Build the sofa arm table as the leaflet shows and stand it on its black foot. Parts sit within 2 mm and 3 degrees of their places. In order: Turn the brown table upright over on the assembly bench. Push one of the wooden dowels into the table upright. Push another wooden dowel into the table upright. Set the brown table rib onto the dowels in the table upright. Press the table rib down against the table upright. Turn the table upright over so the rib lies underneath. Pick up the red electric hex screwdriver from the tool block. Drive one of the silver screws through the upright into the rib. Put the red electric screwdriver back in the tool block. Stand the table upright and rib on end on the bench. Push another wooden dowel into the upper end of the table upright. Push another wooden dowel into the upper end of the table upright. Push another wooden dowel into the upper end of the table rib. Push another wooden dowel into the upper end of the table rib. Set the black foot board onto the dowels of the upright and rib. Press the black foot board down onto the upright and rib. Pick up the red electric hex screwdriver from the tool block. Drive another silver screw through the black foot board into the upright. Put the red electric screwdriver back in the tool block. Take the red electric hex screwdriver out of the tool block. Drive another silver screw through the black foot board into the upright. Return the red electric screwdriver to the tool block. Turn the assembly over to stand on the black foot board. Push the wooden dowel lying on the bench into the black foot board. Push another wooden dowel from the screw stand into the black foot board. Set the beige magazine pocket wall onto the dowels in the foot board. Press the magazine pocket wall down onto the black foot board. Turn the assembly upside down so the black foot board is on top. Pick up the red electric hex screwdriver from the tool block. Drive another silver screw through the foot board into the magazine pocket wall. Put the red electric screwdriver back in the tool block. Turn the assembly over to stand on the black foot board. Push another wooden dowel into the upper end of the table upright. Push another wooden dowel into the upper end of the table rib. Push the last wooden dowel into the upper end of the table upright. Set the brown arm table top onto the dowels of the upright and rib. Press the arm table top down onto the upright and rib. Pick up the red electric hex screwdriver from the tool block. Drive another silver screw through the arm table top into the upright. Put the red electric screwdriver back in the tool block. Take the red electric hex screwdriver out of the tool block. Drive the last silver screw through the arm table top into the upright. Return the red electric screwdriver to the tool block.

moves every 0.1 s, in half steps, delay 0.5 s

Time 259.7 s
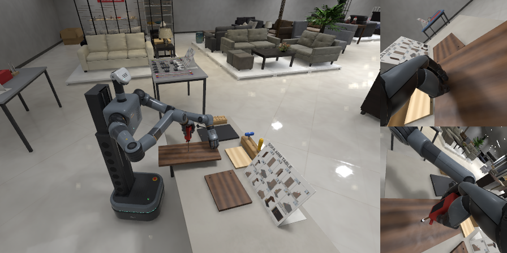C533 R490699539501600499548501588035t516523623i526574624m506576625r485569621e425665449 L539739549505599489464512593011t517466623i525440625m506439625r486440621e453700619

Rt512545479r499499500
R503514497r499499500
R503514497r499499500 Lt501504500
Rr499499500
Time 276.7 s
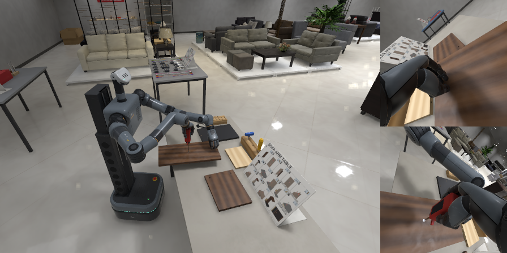C533 R490704539501600499535501594036t516523623i526573624m506577625r486568621e426668449 L539739549505599489464512593010t517466623i525440625m506439625r486440621e453700619

Lt500504501
hold
hold
hold
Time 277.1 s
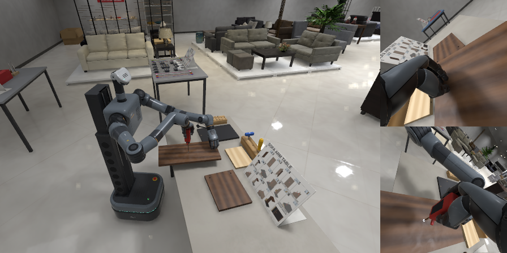C533 R489704539501600499533501594036t517523623i526573624m506577625r486568621e426668449 L539739549505599489464512593011t517466623i525440625m506439625r486440621e453700619

R502496500
R502494500
R504492499
R504490499
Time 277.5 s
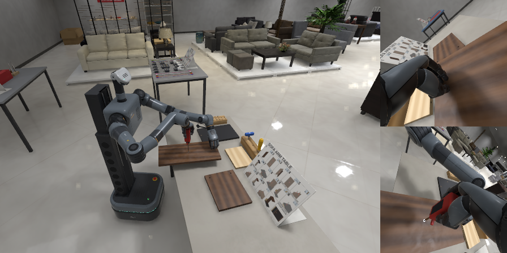C533 R489704539501600499533501594036t517522623i526573624m506577625r486568621e426668449 L539739549505599489464512593011t517467623i525440625m506439625r486440621e453700619

R504486499
R502476500 L498512500t500502502
R502464500t505546478i498473491m500480494 L499508502
R500454498 L499504504t499504502
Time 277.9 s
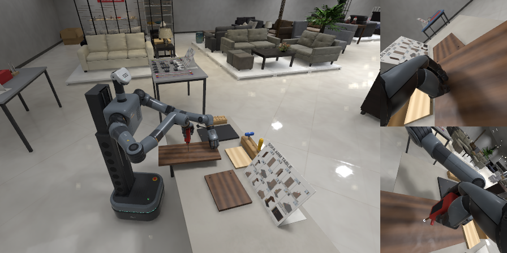C533 R489704539500600499533501594036t517522623i526573624m506577625r486568621e426668449 L539739549505599489464512593012t517467623i525440625m506439625r486440621e453700619

R496464499i498471491m500486496 L499498502
R500470500498500500500i498472491m500483494e505482503 L500484500t500501500
R502474500498498500500e505484503 L500470500t500499499
R498482500500498500500m500479493e502490501 L498460500t500498499
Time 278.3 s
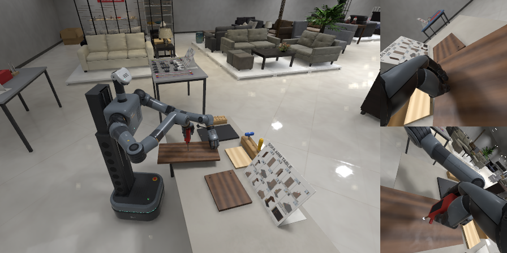C533 R490701539500600500535500594034t527522623i526574624m506572624r486568621e426667449 L540739549504599489464512593011t518467624i525440625m506439625r486440621e453700619

R496494501500498500500 L498458500t500498499
R498498500500498500500 L500472500
R500498500500498500500
Rt507545479
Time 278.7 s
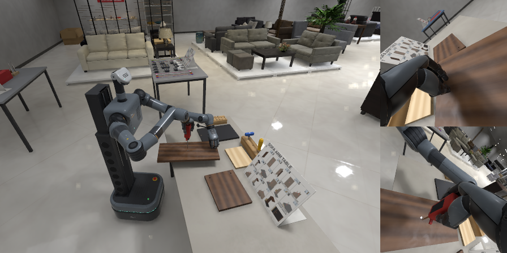C533 R490695539500600499536501593035t517523623i526574624m506577626r486568621e426664450 L540737549504599489464512593013t517469625i525440625m506439625r486440621e453700620

hold
hold
hold
R498498500500498500500t508545479
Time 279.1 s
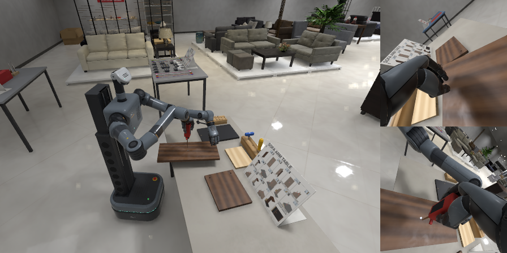C533 R490693539500600499534501594035t517523623i526574624m506577626r486568621e427663450 L539730549505599489464512593011t517467624i525440625m506439625r486440621e454698621

R497496503
hold
hold
hold
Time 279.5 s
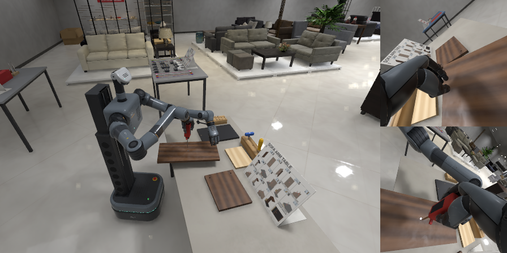C533 R490693539500600498534501594035t517523623i526574624m506577626r486568621e427663450 L539730549505599488464512593011t517467624i525440625m506439625r486440621e454698621

B500500501
B503500508
B506500521
L501500504 B510500536
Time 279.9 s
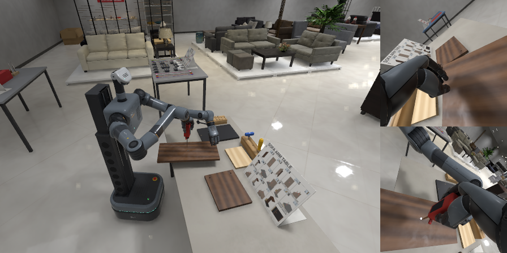C533 R489693539500600498533501594035t519523623i526574624m506576626r486568621e427663450 L540730549505599488464512593011t517467624i525440625m506439625r486440621e454698621

B514501548
R501498506 B517501557
L501502504 B519501565
B521501570
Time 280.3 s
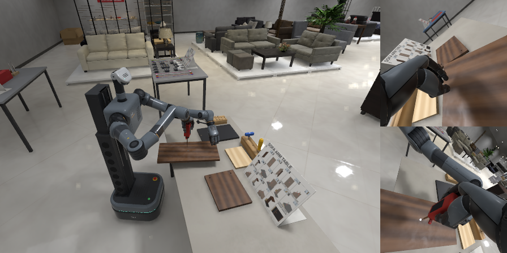C533 R490693541500600499532501595035t520523623i526574624m506576626r486568621e428663450 L540730551505599489463512592011t517467624i525440625m506439625r486440621e455698621

L498498502 B523502575
R500498504 B523502576
Rt507545478i497471490 B523502576
B522502572
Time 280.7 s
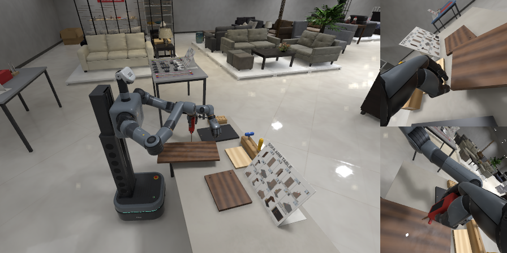C533 R499693560500600499517501599035t520523623i526574624m506576626r486568621e449663460 L547730578506599489450512585011t517467624i525440625m506439625r486440621e452698633

B520502566
B518501559
L499498498 B515501550
R499498497 B512501538
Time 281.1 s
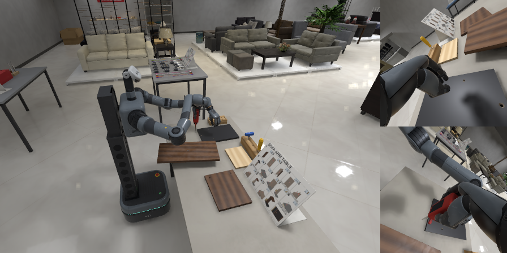C533 R507693595501600499492501600035t520523623i526574624m506576626r486568621e486663488 L548730624509599491430512570011t517467624i525440625m506439625r486440621e441698655

L500498496 B508501526
R500496496 B504501513
R499496493 L501496494
hold
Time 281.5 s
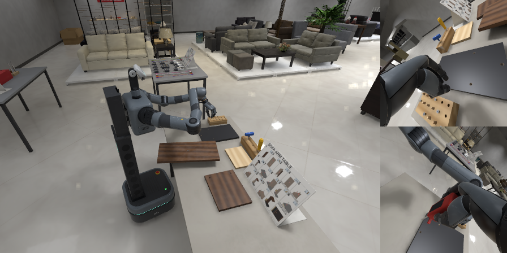C533 R507693618501600499475502597035t522523623i526574624m506575626r486568621e503663507 L543730654510599493419512557011t517467624i525440625m506439625r486440621e433698665

R499496497
hold
Rt503545479
hold
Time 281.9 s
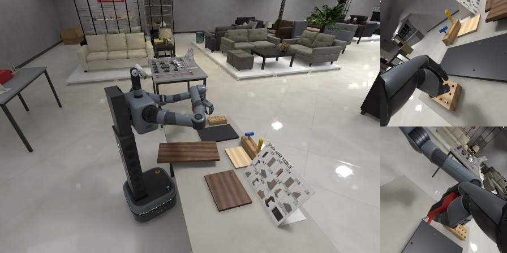C533 R506693628501600499468502595035t522523623i526574624m506575626r486568621e511663519 L539730666511599493415513551011t517467624i525440625m506439625r486440621e428698670

hold
B500500500 E498499
E482489
E452471
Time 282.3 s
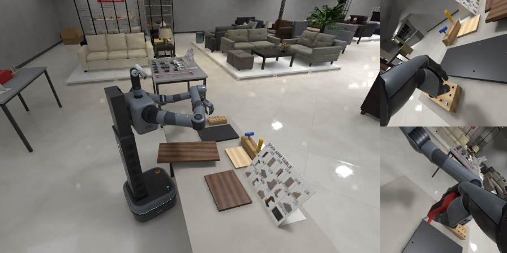C533 R506693627501600499469501595035t522523623i526574624m506575626r486568621e511663518 L540730665511599494415512551011t517467624i525440625m506439625r486440621e428698670

E421452
E401440
E401440
E422453
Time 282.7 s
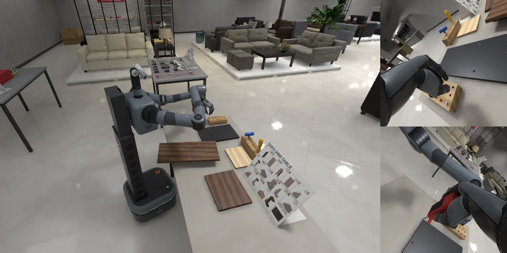C533 R506693627501600499469501595035t522523623i526574624m506575626r486568621e511663518 L540730665511599494415512551011t517467624i525440625m506439625r486440621e428698670

hold
hold
hold
hold
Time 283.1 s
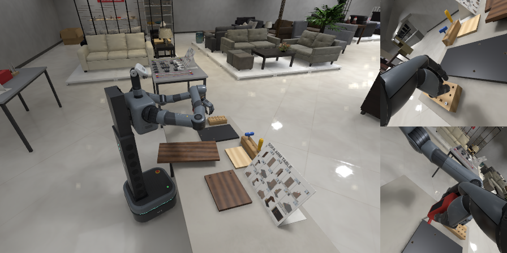C533 R506693627501600499469501595035t522523623i526574624m506575626r486568621e511663518 L540730665511599494415512551011t517467624i525440625m506439625r486440621e428698670

hold
hold
hold
R536498478500516500500 L462486519500494502500
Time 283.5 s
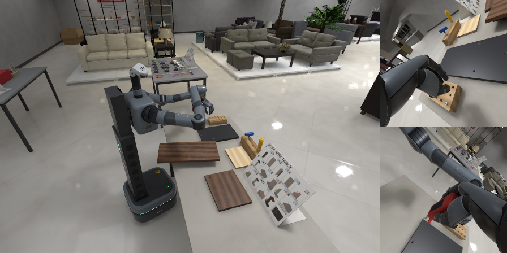C533 R506693627501600499469501595035t522523623i526574624m506575626r486568621e511663518 L540730665511599494415512551011t517467624i525440625m506439625r486440621e428698670

R571498457500532500500 L426474537500486502500
R584496447502536500500 L411468543500482502500
R582496448502536500500 L413468543500484504500
R584496449500536500500t502545479m500481492 L415470545500484504500
R586500449500536502500 L413470545498484504500
R583498452500536500500e484486470 L413470545498484504500
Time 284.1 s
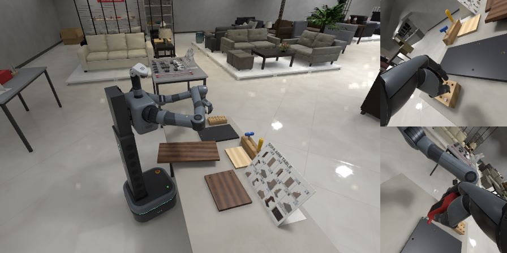C533 R511693624501600499477501597035t522523623i526574624m506575626r486568621e510663516 L534728668510599494413512549011t517467624i525440625m506439625r486440621e426699672

R581496450500536500500e485480474 L413470545501484506500
R581496450500536500500 L413468543501484506500
R584498449500536500500 L413468543500484504500
R583498450500536500500 L415470545500484504500
